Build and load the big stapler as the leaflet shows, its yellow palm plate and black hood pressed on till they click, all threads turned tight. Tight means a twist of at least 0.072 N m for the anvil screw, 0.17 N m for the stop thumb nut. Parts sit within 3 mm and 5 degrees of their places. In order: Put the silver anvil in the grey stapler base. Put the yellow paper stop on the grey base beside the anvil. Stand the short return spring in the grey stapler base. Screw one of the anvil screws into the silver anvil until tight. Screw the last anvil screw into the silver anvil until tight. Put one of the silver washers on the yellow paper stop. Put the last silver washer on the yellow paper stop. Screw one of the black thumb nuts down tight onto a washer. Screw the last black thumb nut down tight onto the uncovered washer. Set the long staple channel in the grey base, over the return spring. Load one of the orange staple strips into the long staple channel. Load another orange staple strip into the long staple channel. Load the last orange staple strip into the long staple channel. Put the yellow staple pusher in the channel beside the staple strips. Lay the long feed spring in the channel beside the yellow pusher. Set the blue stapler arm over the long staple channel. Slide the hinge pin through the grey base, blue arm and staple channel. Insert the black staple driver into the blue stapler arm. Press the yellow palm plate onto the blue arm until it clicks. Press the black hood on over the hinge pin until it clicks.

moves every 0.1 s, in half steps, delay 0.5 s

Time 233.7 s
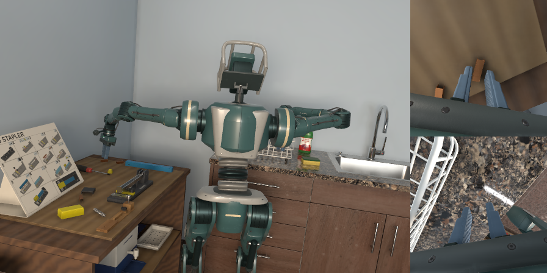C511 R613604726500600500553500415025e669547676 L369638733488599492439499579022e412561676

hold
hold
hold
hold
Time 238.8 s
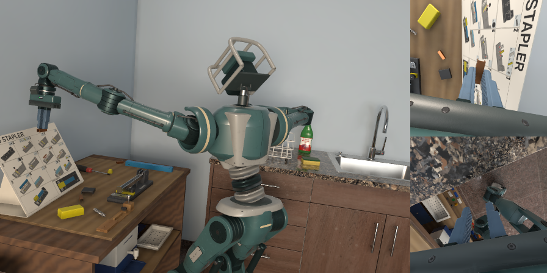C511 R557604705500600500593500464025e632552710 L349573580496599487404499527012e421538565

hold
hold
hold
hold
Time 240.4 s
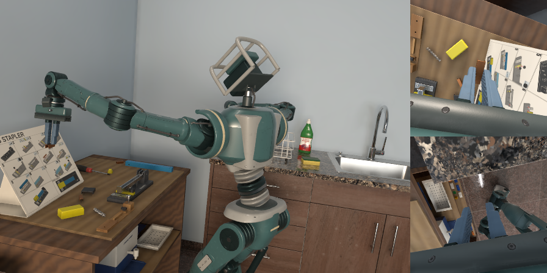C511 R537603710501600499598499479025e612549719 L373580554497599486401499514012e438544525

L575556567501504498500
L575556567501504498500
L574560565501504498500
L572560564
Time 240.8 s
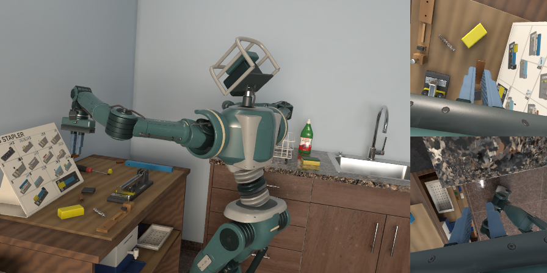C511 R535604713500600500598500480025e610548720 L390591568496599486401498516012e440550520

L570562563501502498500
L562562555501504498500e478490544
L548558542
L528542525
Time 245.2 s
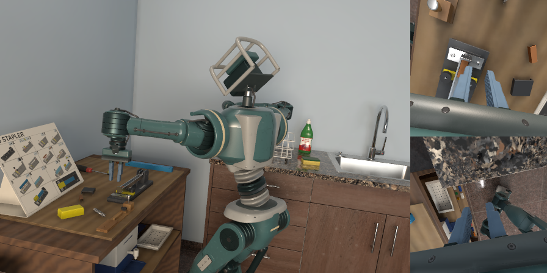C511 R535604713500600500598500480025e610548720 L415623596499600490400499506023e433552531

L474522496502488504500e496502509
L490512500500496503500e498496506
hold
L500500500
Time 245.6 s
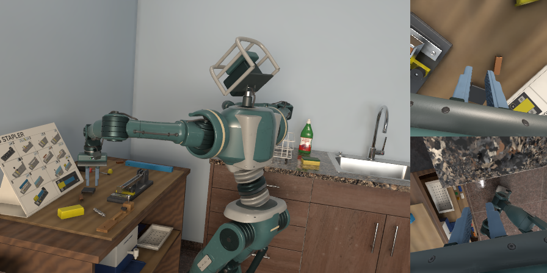C511 R535604713500600500598500480025e610548720 L393629591501600498405501470023e432555532

hold
L500500500
L498508499
L500516497
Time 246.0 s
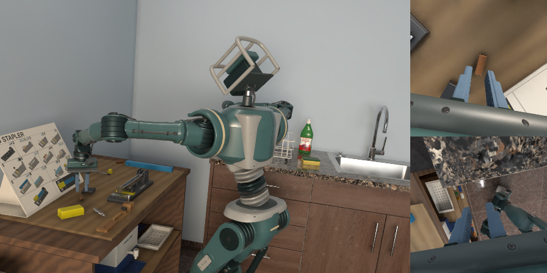C511 R535604713500600500598500480025e610548720 L386634590500600500409500459023e431555534

L500522497
L500526497
L500522497
L500516497
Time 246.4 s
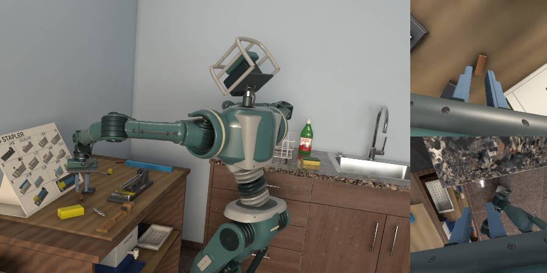C511 R535604713500600500598500480025e610548720 L386634590499600500409499459023e431555534

hold
hold
L499500502500500500477
hold
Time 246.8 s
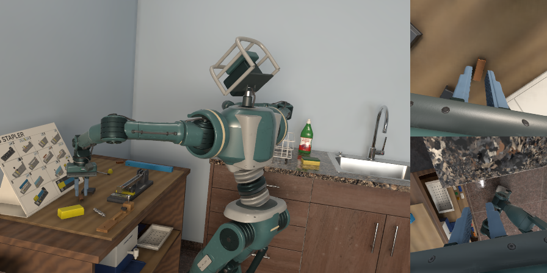C511 R535604713500600500598500480025e610548720 L386639589499600500409499459023e431557535

hold
hold
hold
hold
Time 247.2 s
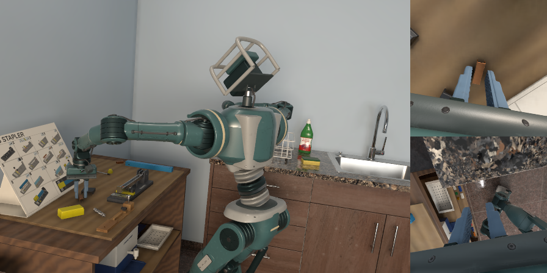C511 R535604713500600500598500480025e610548720 L386641589499600500409499459022e431557535

L508488503500502500500
L517474507500506500500
L537460517500518500500
L561450529500528500500
L582448540500536500500
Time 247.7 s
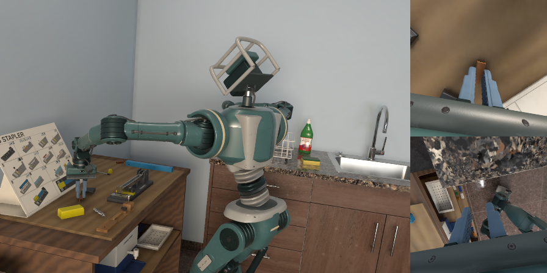C511 R535604713500600500598500480025e610548720 L386641589499600500409499459012e431557536

L596452545498542499500
L601458548498546499500e499482504
L603464549498546499500e494478518
L593478545500540497500e492484521
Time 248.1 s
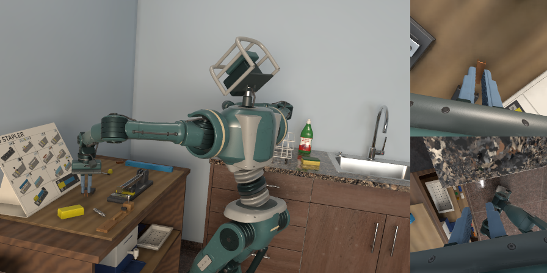C511 R535604713500600500598500480025e610548720 L392634592499600500405499468012e432556533

L577494536500534497500e490492527
L551508525501524498500e492498521
L525514513500512500500e495500511
L509510504e498500503
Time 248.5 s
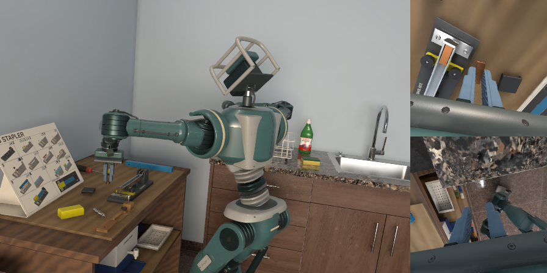C511 R535604713500600500598500480025e610548720 L412624602499600500400499499012e433553531

hold
hold
hold
L500504500
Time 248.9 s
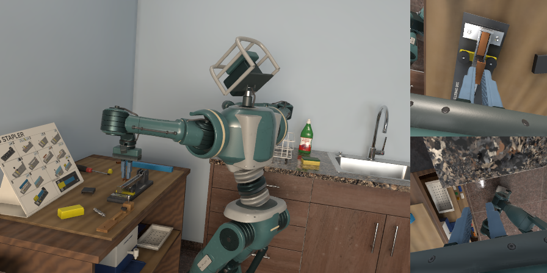C511 R535604713500600500598500480025e610548720 L427623609499600500402499521012e431551536

L497510500
L497516500
L498518499
L498516499
L498512499
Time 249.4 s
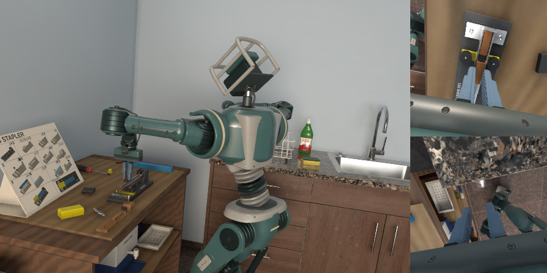C511 R535604713500600500598500480025e610548720 L427624610499600500402499522012e431551537

L500508497
L501504496
L500502497
L500502497
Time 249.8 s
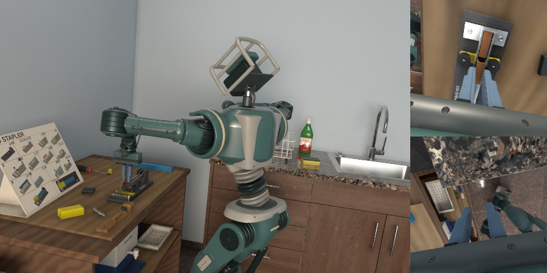C511 R535604713500600500598500480025e610548720 L427627609499600499402499522012e430552538

hold
hold
hold
L500500500500500500510
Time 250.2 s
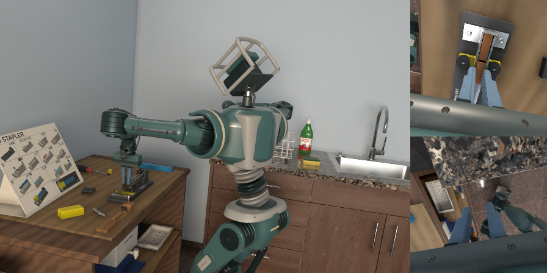C511 R535604713500600500598500480025e610548720 L427629609499600500402499522012e430552537

L500500500500500500508
hold
hold
hold
hold
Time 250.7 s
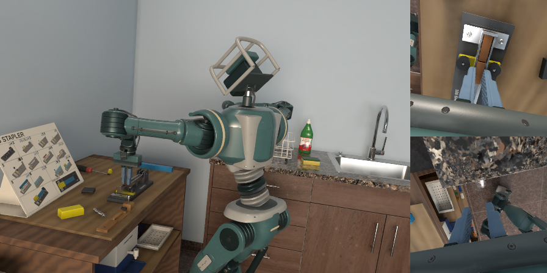C511 R535604713500600500598500480025e610548720 L427629609499600500402499522012e430552537

L500480500
L498460499
L500454500
L500458500
L500474500
hold
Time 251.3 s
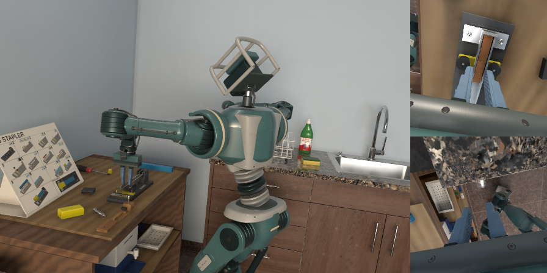C511 R535604713500600500598500480025e610548720 L427629609499600500402499522020e430552537

hold
hold
B501499502
B502497510
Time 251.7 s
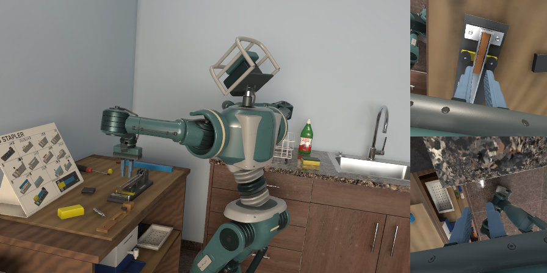C511 R535604713500600500598500480025e610548720 L427620608499600500402499522020e431550535

B505494522
B507490534
B509487544
B511485554
B514483562
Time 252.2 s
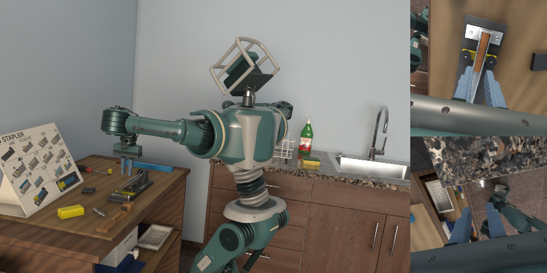C511 R535604713500600500598500480025e609548720 L427619608499600500402499522020e432550535

B515481568
B516480572
B517479576
B517478578
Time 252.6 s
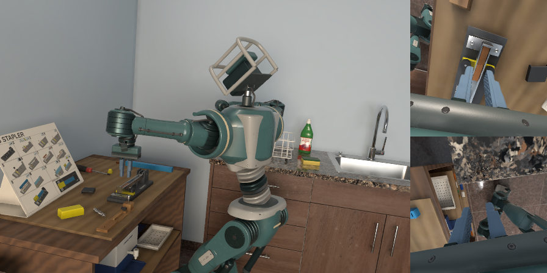C511 R524604716500600500599500489025e598548730 L427619601499600500401499512020e439550529

B517479577
B516480574
B515480571
B514482565
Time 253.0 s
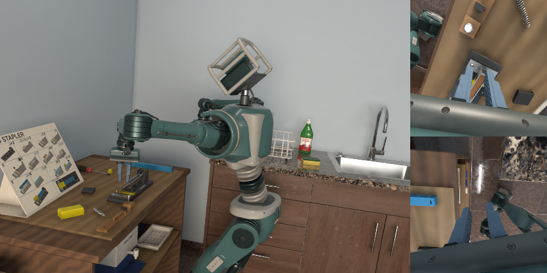C511 R501604719500600500600500510025e571548747 L429619587499600499400499492020e455550518

B513484557
B511486548
B508489539
B505492528
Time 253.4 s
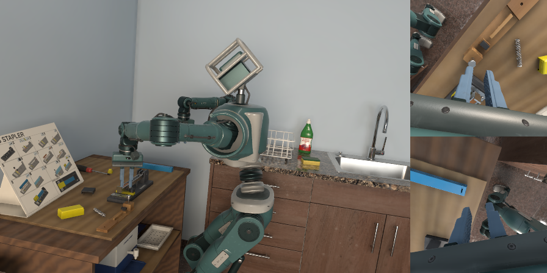C511 R475604716501600500595500532025e535548760 L435619571499600499405499469020e477550510

B503496517
hold
hold
hold
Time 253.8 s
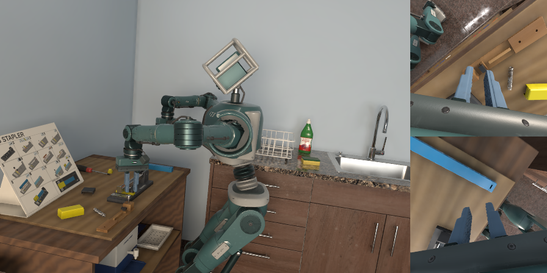C511 R455604710501600500587499549025e507548764 L442619560500600499412499452020e494550507

hold
hold
R483504507500512500500
R464510516500528500500
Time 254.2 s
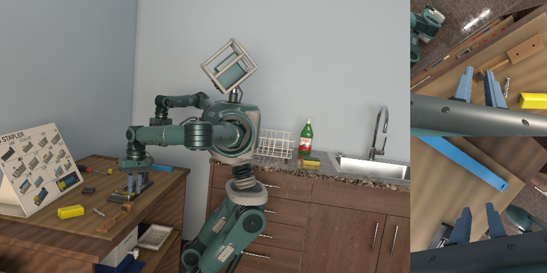C511 R449604707501600500584500554025e498548764 L445619556500600499415499447020e500550507

R438520527500546500500
R417530536500562500500
R404540541500574500500
R398546545499578502500e447500471
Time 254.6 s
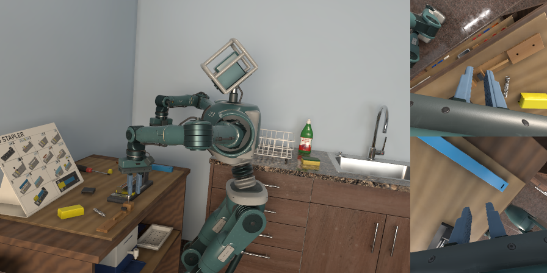C511 R449604707500600500584500554025e498548764 L445619556500600499415499448020e500550507

R398548545500576503500e445500467
R398550545502576501497e439508461
R400554543502576501497e437514454
R401556542500574503500
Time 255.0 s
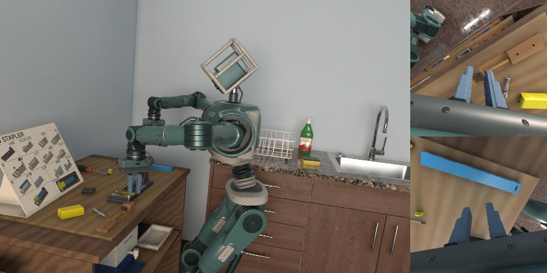C511 R437608712501600500597499524025e493548761 L445619556500600499415499448020e500550507

R411556537500566503500
R428556532500556500500
R450546521502538501500
R473532510500520503500
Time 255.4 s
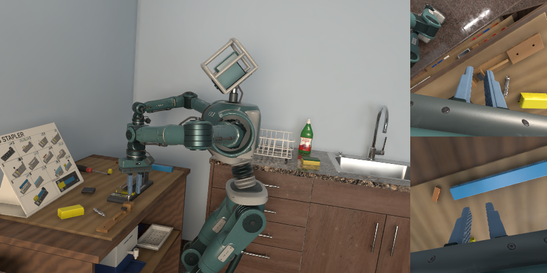C511 R415619722501600500594499466023e481549754 L445619556500600499415499448020e500550507

R489514505500508503500
R496504502
hold
R500500500500500500500
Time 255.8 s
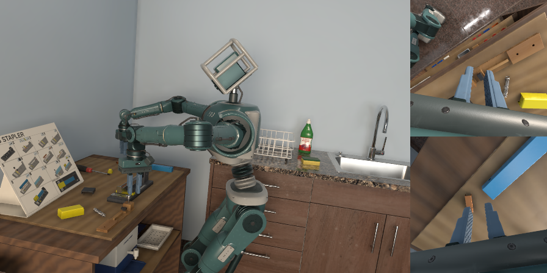C511 R396631731502600500566499425022e467556742 L445619556500600499415499448020e500550507

R500502500
R500508500
R500514500
R499522502
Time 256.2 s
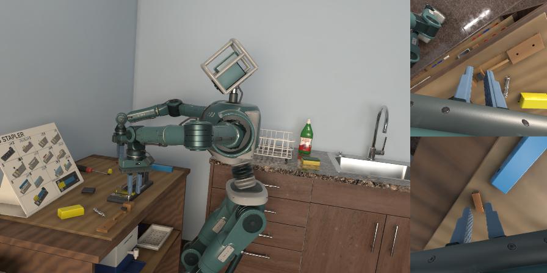C511 R392635732501600501559500419022e464559739 L445619556500600499415499447020e500550507

R499528502
R502524501
R500514500
hold
hold
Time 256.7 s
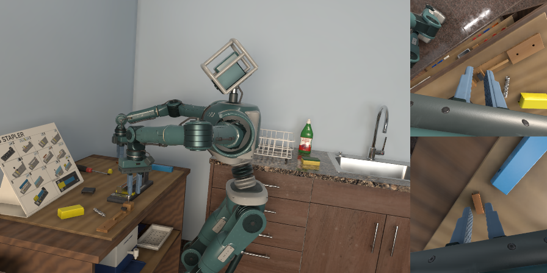C511 R393637732501600501559500419022e464560738 L445619556500600499415499447020e500550507

hold
R500500500500500500478
hold
hold
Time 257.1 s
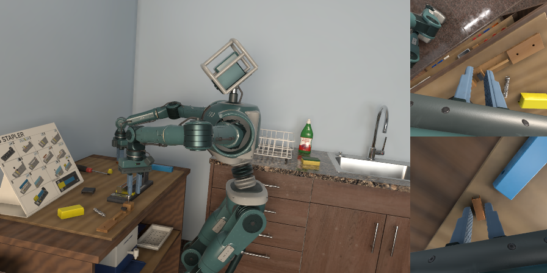C511 R393642733501600501559500419022e463562737 L445619556500600499415499448020e500550507

hold
hold
hold
hold
hold
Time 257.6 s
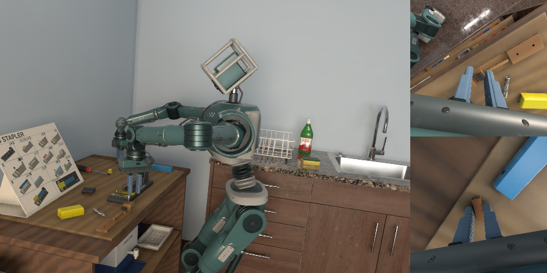C511 R392642733501600501559500419013e463562737 L445619556500600499415499447020e500550507

R501490496
R504476488500498500500
R512458469500494500500
R519448450500490500500
R525452427500486500500
R532462407500484500500e502466501
R535476397501482498500e497468490
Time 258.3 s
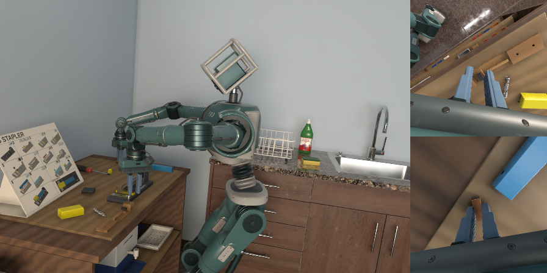C511 R392641732501600501559500419012e463562737 L445619556500600499415499447020e500550507

R537484391500480497500
R538490389498480499500
R537490391498480499500
R538490389498480499500
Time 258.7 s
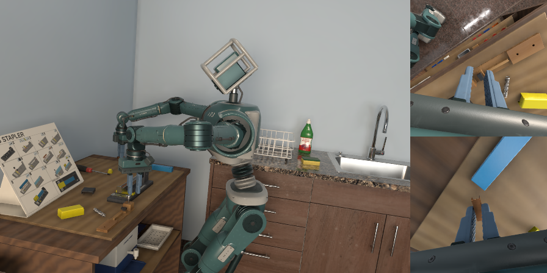C511 R396631721500600501565501424012e466555740 L445619556500600499415499447020e500550507

R536490388500480500500
R537490391500480500500
R537490391498480499500e474484444
R538490389498480499500
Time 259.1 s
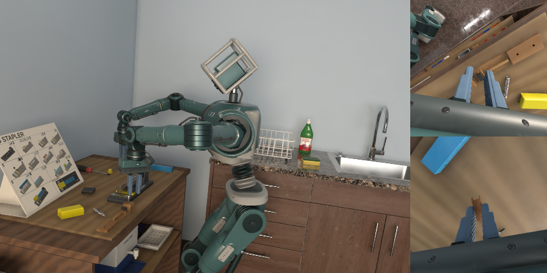C511 R404627698500600501575501434012e464550737 L445619556500600499415499447020e500550507

R538490389500480500500
R538490389500480500500
R537490391500480500500
R537492391500480500500
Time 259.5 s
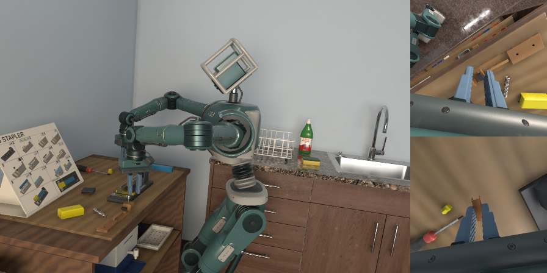C511 R412625674500600501584501446012e458548728 L445619556500600499415499447020e500550507

R537494394498480499500
R534502406498484499500
R525510424500488500500
R515514452500492500500
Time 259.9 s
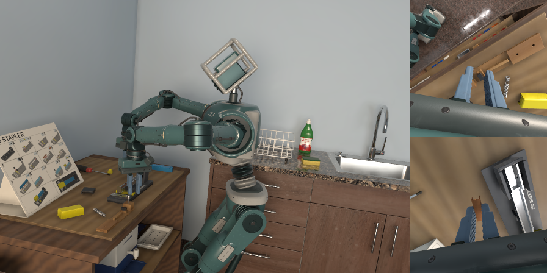C511 R420623650500600501592500460012e453545713 L445619556500600499415499448020e500550507

R506514477500494500500
R502510494
R501504498
hold
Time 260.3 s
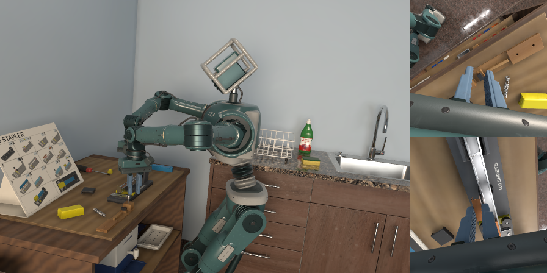C511 R428622627501600501596500473012e450546695 L445619556500600499415499448020e500550507

hold
R498506499
R498514499497500500500
R498520499
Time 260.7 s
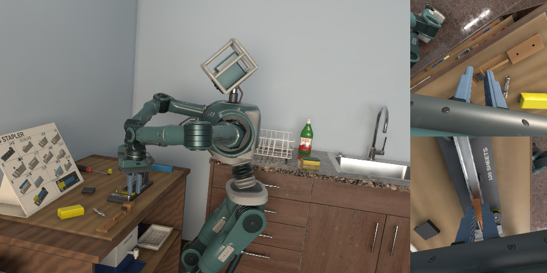C511 R430624620501600502597500478012e449548689 L445619556500600499415499448020e500550507

R498520499
R498516496e500502490
R498512496
hold
R498502499
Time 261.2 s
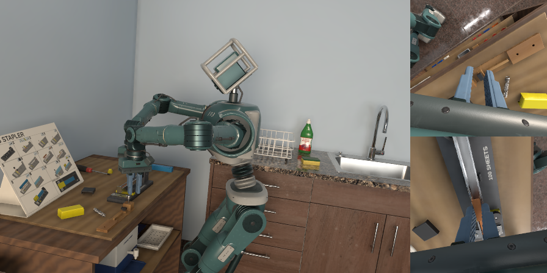C511 R430626620500600501597500478012e449549689 L445619556500600499415499447020e500550507

R500500497
hold
hold
hold
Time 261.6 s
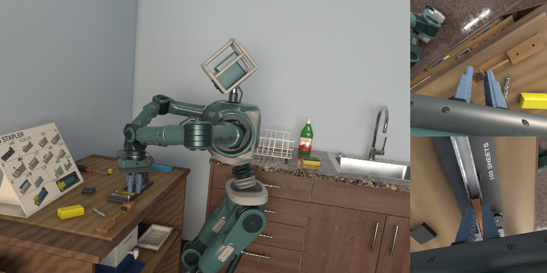C511 R430629619500600500597500478012e449550688 L445619556500600499415499447020e500550507

R500500500500500500510
R500500500500500500508
hold
hold
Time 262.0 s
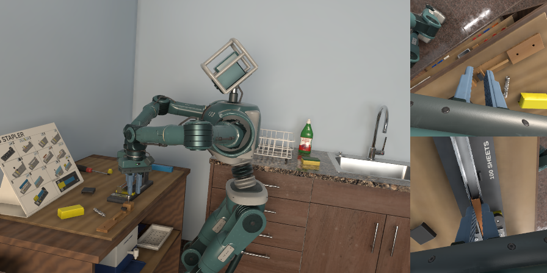C511 R430630619500600500597500478012e449551687 L445619556500600499415499447020e500550507

hold
hold
R497492508500504500500
R490482517500510500500
R476476540500524500500
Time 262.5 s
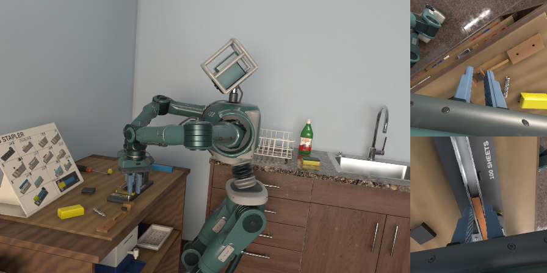C511 R430630619500600500597500478020e449551687 L445619556500600499415499448020e500550507

R464476563500540500500
R451486585500554500500
R441498598500562500500
R439506604500564500500
R439510604500564500500
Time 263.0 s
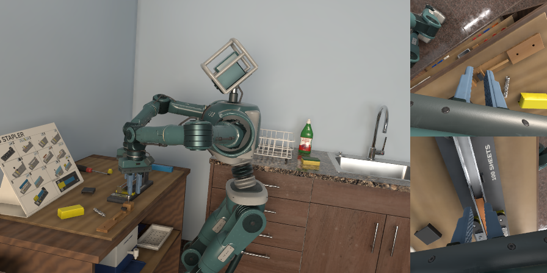C511 R428627621500600500596500472020e449550689 L445619556500600499415499448020e500550507

R439512604500566500500
R439512604500566500500
R438512606500564500500
R441514603500562500500e507508527
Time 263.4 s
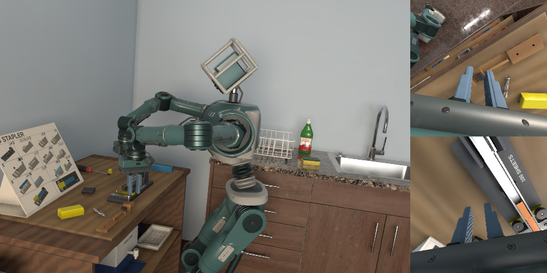C511 R417625641500600500576500435020e450547702 L445619556500600499415499448020e500550507

R448518593500558500500
R454522578502550501500
R469524554502532501500
R483518527500516500500
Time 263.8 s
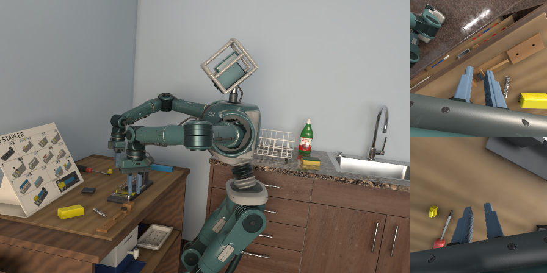C511 R404628664500600500536500407020e453549715 L445619556500600499415499447020e500550507

R493510510500508500500
R499502502
hold
hold
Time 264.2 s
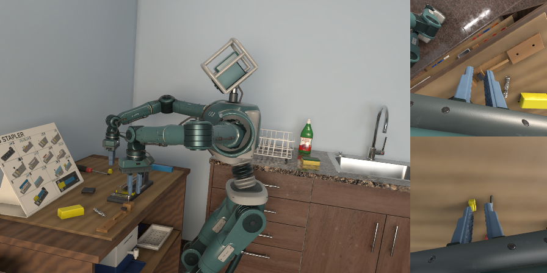C511 R393632683500600500496500400020e454552720 L445619556500600499415499447020e500550507

R498506499
R497514500500502500500
R499524502
R499528502500502500500
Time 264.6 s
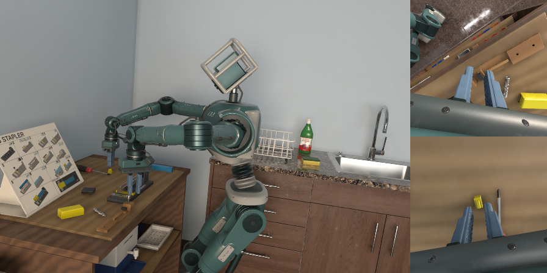C511 R392634685500600500490500400020e454555720 L445619556500600499415499447020e500550507

R499522502
R500514500
hold
hold
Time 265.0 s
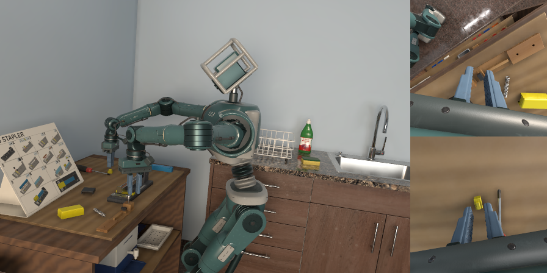C511 R391636685500600500489500401020e454555719 L445619556500600499415499448020e500550507

R498500499500500500480
hold
R500500500
hold
